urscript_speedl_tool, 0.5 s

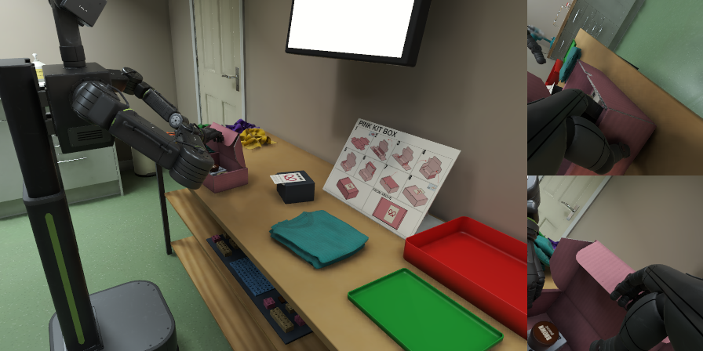R -201 460 1358, 17 83 52, 40 -55 74, 51, tips 13 7 104, 18 71 105, 4 71 106, -10 72 102, -23 73 91. L -288 586 1466, 25 97 7, -44 5 90, 2, tips 13 -30 103, 17 -45 105, 3 -44 105, -11 -43 101, -24 -42 92. Base. Camera 1379, 0 40 92, 100 0 0

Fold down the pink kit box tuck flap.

speedl(in_tool([-0.022, -0.011, -0.048, 0.26, 0.01, -0.08]), a=5) # right
rq_move(43) # right
set_thumb([0.000, -0.017, 0.000]) # right
set_index([0.000, 0.017, 0.000]) # right
set_middle([0.001, 0.017, 0.001]) # right
set_ring([-0.002, 0.021, -0.001]) # right
set_little([0.000, 0.014, -0.004]) # right
speedl(in_tool([-0.004, -0.001, -0.011, 0.00, 0.00, 0.00]), a=5) # left
rq_move(247) # left
set_thumb([-0.012, 0.084, 0.056]) # left
set_index([0.004, -0.054, 0.031]) # left
set_middle([-0.002, -0.026, 0.014]) # left
set_ring([-0.002, -0.012, 0.005]) # left
set_little([-0.002, -0.004, 0.001]) # left
set_base([0.000, 0.000, 0.000])
